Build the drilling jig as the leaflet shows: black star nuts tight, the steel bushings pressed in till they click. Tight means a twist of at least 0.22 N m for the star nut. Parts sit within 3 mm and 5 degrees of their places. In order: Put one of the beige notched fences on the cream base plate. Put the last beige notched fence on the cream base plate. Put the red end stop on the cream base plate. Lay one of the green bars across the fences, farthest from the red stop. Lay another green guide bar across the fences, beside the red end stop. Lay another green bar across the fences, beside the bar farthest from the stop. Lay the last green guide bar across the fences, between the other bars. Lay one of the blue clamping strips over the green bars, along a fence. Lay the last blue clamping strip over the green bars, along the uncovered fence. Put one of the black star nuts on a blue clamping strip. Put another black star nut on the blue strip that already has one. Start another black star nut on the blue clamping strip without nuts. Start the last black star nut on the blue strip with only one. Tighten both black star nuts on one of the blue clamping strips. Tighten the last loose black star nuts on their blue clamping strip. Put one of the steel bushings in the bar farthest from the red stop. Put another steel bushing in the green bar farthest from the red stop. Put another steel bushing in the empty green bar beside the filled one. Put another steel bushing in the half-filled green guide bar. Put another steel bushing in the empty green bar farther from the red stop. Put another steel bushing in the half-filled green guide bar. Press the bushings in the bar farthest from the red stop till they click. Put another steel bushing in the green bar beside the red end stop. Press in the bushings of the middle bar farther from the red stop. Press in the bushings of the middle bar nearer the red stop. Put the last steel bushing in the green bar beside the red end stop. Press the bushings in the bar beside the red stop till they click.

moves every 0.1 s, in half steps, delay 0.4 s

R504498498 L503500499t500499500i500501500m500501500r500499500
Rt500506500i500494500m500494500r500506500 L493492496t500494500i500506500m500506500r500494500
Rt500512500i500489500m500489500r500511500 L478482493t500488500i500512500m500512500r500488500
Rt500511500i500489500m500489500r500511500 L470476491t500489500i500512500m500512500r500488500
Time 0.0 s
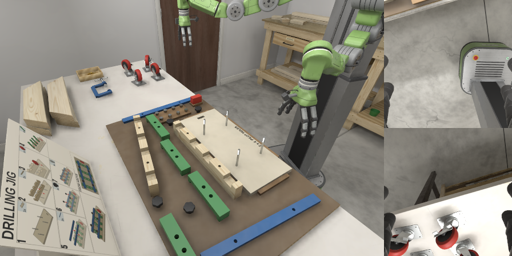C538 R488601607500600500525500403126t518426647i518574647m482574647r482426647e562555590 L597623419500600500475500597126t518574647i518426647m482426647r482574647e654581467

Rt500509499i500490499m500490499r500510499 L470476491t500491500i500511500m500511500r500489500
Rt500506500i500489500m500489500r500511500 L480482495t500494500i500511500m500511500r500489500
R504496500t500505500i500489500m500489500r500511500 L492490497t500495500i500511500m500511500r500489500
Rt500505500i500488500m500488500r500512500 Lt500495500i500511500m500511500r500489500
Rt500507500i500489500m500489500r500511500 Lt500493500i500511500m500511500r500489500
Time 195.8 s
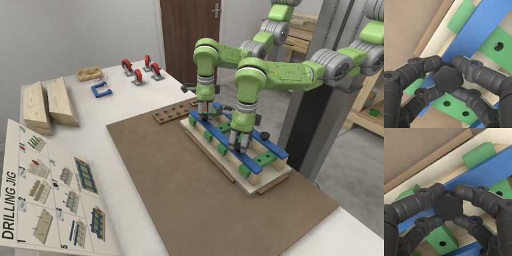C538 R512624431500600500520500598007t520490644i518513644m482512645r482489645e565580484 L539624386500600499562501578009t521511645i518486646m482490645r482511645e609570418

R501496503500624500500t498523486i500466480m500463476r500535477 L501496505500624500500t498478488i500536478m500531480r500468480
R501496503500624500500t497522487i500467481m500464477r500534478 L501496505500624500500
R502496504500624500500t497521488i500468482m500465478r500533479 L502496504500624500500
R502496504500624500500i500469483m500466479r500533480 L502496504500624500500
R502496504501624498500 L504496505500624500500
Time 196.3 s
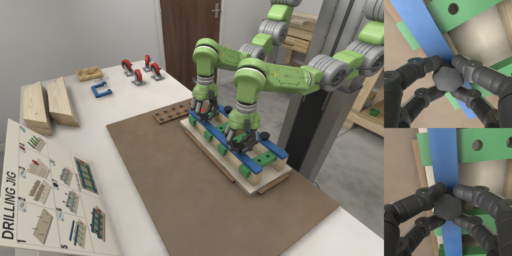C538 R511624431500600500597500525006t521492644i518513644m482511645r482490644e564584484 L538624386500600500598500479009t521511645i518486646m482490645r482511645e608574418

R502496504501624498500 L504496505500626500500
R502496504500624500500t497520489i500470484m500467480r500532481 L502496504498624499500
R503496502500624500500 L503496502498624499500
R503496502500624500500m500467481 L503496502500624500500
R503496502500624500500i500471484m500468481r500531482 L503498502500624500500
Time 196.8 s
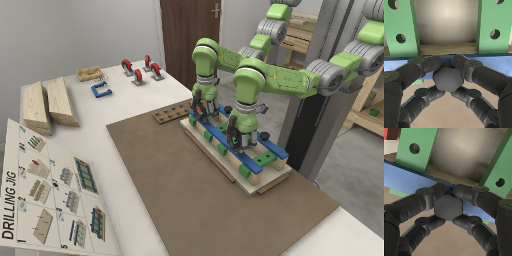C538 R511624431501600500565500424006t521492644i518514644m482511645r482489645e563586483 L538624386500600501524501403009t521511645i518486646m482490645r482511645e607578417

R503496502500624500500 L503496502500624500500
R502498501500624500500t498519490i500472486m500469482r500530483e497498498 L503496502500624500500e489528496
R502498501500624500500 L502496501500624500500
R503496502500624500500 L502496501499624502500
R503498502498620499500t497519490i500474486m500471483r500529483 L502496501502620501500
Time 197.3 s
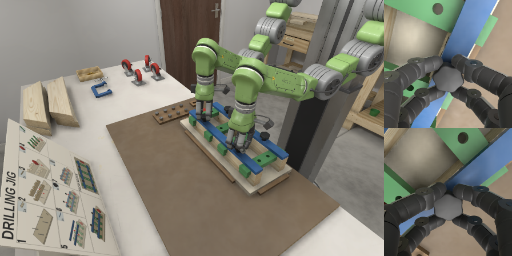C538 R511624431500600500461500408006t521491644i518513644m482512645r482489645e563588483 L538624386501600500424501436009t521511645i518486646m482490645r482511645e606581417

R502498501498598499500t497518491i500474487m500471484r500528485 L502496501502598501500
R502498501500574500500t497517491i500475488m500472485 L502496501500572500500
R502498501500560500500i500476488m500473485r500527486 L502496501500560500500
R502498501500556500500t498516492i500477489m500474486r500526487 L501498503500556500500t498484492i500528485m500523487r500476487
R502498501500540500500i500478489 L500496504500538500500t498486494i500526487m500520489r500478489
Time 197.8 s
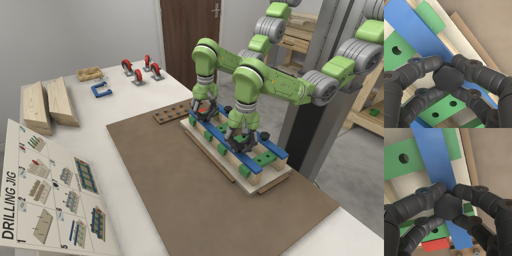C538 R511624431500600499401500488007t521491645i518513644m482511645r482489645e563589483 L539624386500600500406500534009t521511645i518486646m482490645r482511645e605587416

R502498501500518500500m500475487r500525487 L500496504500516500500t498485493i500527486m500521488r500477488
Rt498515492i500478490 Lt498482491i500531483m500525485r500474485
L500498504502500501500t498480489i500534480m500529482r500471482
Ri500479490 Lt498479489i500535480m500530482r500470482
Lt498480489m500529482
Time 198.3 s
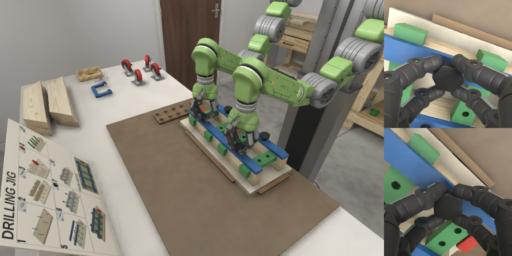C538 R511624431500600500404501528007t521491645i518513644m482512646r482488645e562589482 L539624386500600499426501568010t521511645i518486646m482489645r482511645e604588416

Rm500476487r500524488 Li500534480
R502498501500496500500t498511494i500483492m500480490r500520490 L499496502500498500500t498485491i500529484m500524486r500476486
R502498501500494500500t498500499i500495498m500494497r500506497 L499496502500494500500t499497498i500513494m500508496r500492496
R502498501499490502500t498490501i500506501m500507500r500493500 L498496499500490500500t499509501i500496500m500492501r500508501
R502498501499484502500t498488502i500509502m500511501r500490501 L498496499500486500500t499511502i500492501m500488502r500512502
R503498499500466500500t498487502i500510502m500511501r500489501 L500496500500468500500t498512502i500491501m500488502r500513502
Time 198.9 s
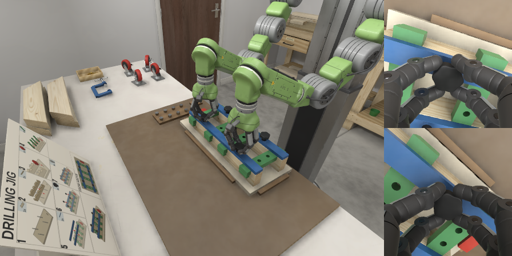C538 R511624431501600500404501528007t521490645i518513645m482512646r482488645e562589482 L539624386500600499427500568009t521511645i518486646m482489645r482511645e604589416

R502498501500444500500m500508501r500490502 L502500501500442500500t498507501i500493500m500490501r500510501
R502498501500416500500t499498500i500502501m500503501r500497501 L503500502500414500500t499501500i500497500m500497500r500503500
R502498504500392500500t500501500m500499500 L503498502500392500500i500500499m500501500r500499500
R504498505500380500500i500499500m500499500r500502500 L502496504500380500500i500501500
R502496504500376500500 L503498502500378500500
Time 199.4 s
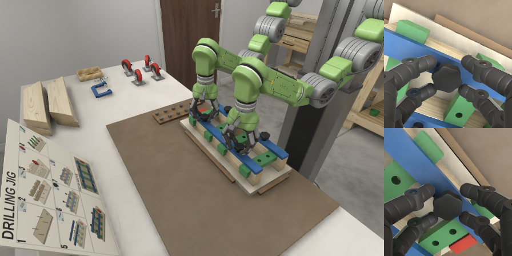C538 R511624431500600499400500503031t519476647i518523647m482523647r482477647e563589482 L538624386500600500412500548031t519524647i518477647m482476647r482524647e604588416

R503496502500376500500t500501500 L503498502500378500500
R502498501500376500500 L502498501500376500500
R502500501500376500500 L502498501500376500500
R502498501500378500500 L502500501500376500500
R502498504500376500500 L503498502500376500500
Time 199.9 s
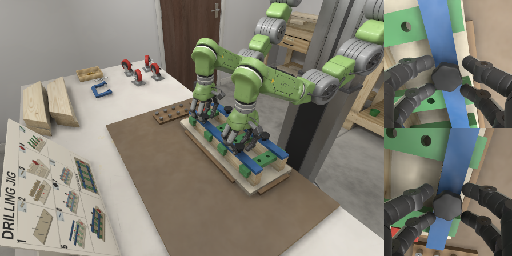C538 R511624431501600500447500415030t519477647i518523647m482523647r482477647e563587482 L538624386501600500414501449030t519523646i518477646m482477647r482523647e605584416

R502496504499376502500 L503498502500378500500
R503498502498376499500 L503498502500376500500
R503498502500378500500 L502498501500376500500
R502498501500376500500 L502498501500376500500
R502498501500376500500 L502498501500378500500
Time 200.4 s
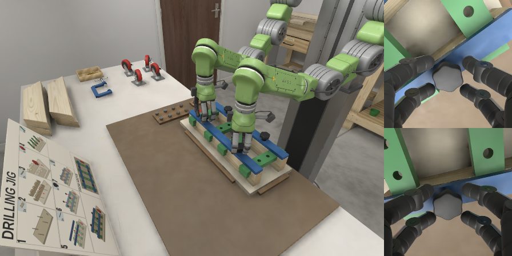C538 R511624431500600500553500415029t518478647i518523647m482523647r482477647e563585483 L538624386500600501508501400030t519523646i518477646m482477647r482523647e607580417

R502498501499376502500 L502498501500376500500
R502498504499376502500e505496503 L502498501500376500500e500486500
R502498504500376500500 L503498502500376500500
R501498503500376500500 L502498504500376500500
R502498501500376500500 L501498503500376500500
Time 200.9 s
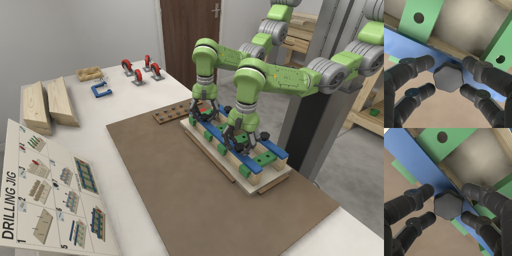C538 R511624431500600500600500510029t518478647i518523647m482523647r482477647e564582484 L538624386500600501593501463030t519523646i518477646m482477647r482523647e608574418

R502498501499376502500 L501498503500376500500
R503498502500376500500 L502498501500376500500
R503498502500378500500e497488498 L502498501500378500500e498486499
R503498502498378499500 L502498501500378500500
R501500503498376499500e498494503 L502498501500376500500e498490499
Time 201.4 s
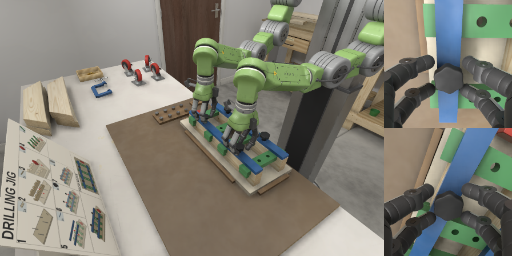C538 R511624431500600500535500594029t518478647i518523647m482523647r482477647e565579484 L538624386500600500574500568030t519523646i518477646m482477647r482523647e609569418

R501498503499376502500 L503498502497374501500
R502498501499378502500 L503498502498378499500
R502498501500412500500 L502498504500412500500
R502498501500458500500 L502498501500458500500
hold
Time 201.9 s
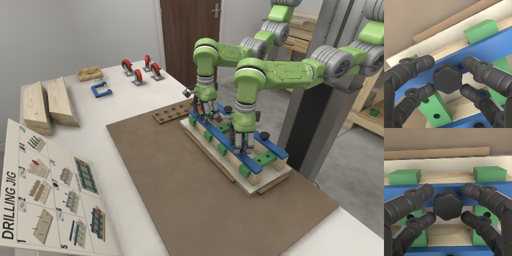C538 R511624431500600500432500573029t518478647i518523647m482523647r482477647e565576485 L538624386500600500471500596030t519523646i518477646m482477647r482523647e609565418

hold
R502498504500504500500t500502500i500498500m500498500r500502500 L503498502499504502500i500501500m500502500r500499500
R502498504500508500500t500506500i500493500m500493500r500506500 L504498500499508502500t500494500i500506500m500507500r500493500
R502498504500510500500i500489500m500489500 L504498500500512500500t500492500i500508500m500505500r500492500
R503498502500516500500t500506500i500494500m500494500r500506500 L503498502500518500500t500492498i500512496m500512496r500488496
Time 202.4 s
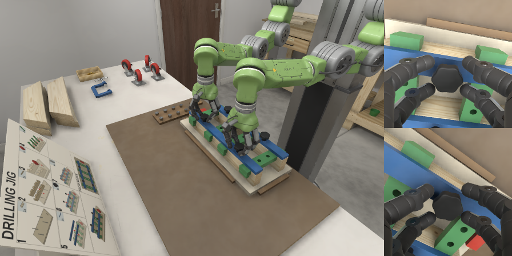C538 R511624431500600500409500540029t518478647i518523647m482523647r482477647e566574485 L538624386500600500437500577030t519523646i518477646m482477647r482523647e609563418

R502498501500538500500t500501500i500494500m500495500r500506500 L502498501500538500500t500499500i500501500m500502500r500498500
R502498501500564500500t500507497i500490496m500491496r500509496 L502500501500564500500t500498499i500502499m500503499r500497499
R502498501500592500500t500518491i500475487m500475487r500523488e497492498 L502498501500592500500t500486495i500519493m500519493r500480492e495522497
R503500502500612500500t500522489i500470483m500469483r500529484 L503498502500612500500t500476488i500533482m500533482r500465481
R502498501500622500500t500523488i500468481m500468481r500531482 L502498501500622500500t500471483i500541473m500540473r500458472
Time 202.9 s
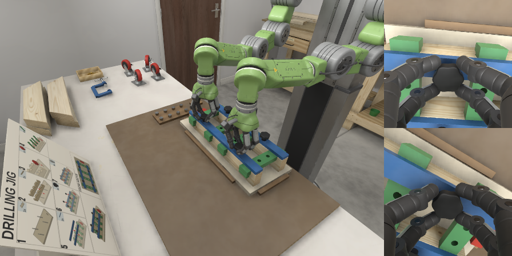C538 R511624431500600500416500554017t518483647i518516647m482515647r482484647e565575485 L538624386500600500450500587016t519516646i518485645m482485646r482516646e609564418

R502496501500626500500t499526486i500463476m500464477r500537477 L502498501500624500500m500538474r500461473
R502496501500624500500t499527484i500461473m500462473r500539474 L502498501500624500500t498475485i500538475
R502496501500624500500t498525485i500462474m500463475r500538475 L502496504500624500500t497479487m500536475r500462474
R502496501500624500500i500462475e493504496 L502496504500624500500t497480488i500536476m500535476r500463475e491522495
R502496501500624500500t498523487i500463476m500464477r500537477 L503498502500624500500
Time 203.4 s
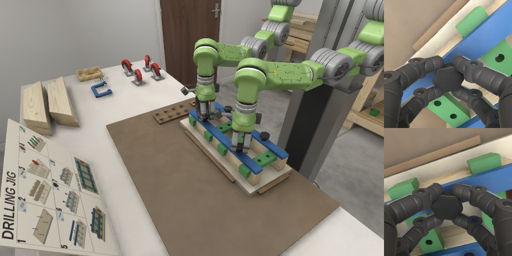C538 R511624431500600500498500600008t520488645i518512645m482511645r482487645e565577485 L538624386500600500543500590004t521508643i518488645m482489645r482512645e609569418

R501496503502624501500 L503496502500624500500i500535477m500535477r500464476
R499496502502624501500t498522488i500464477r500536478 L503498502501624498500
R499496502502624501500m500465478 L503498502501624498500
R501496503499624502500i500464478m500466478r500535479 L503498502500624500500
R501496503499624502500t498521489i500465479m500466480r500534480 L503498502500624500500t497481489i500535478m500534478r500464477
